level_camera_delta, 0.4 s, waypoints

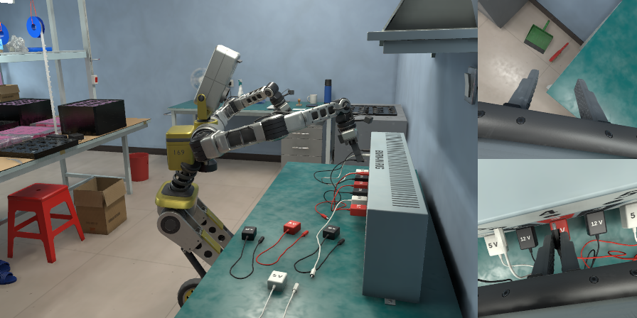R 447 430 1512, 36 93 -12, -30 0 -95, 11. L 266 399 2090, 54 84 10, 19 0 -98, 54. Base. Camera 605, -1 27 96, 100 3 0

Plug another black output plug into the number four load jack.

R507501498500500500489 L500500500 B500500500
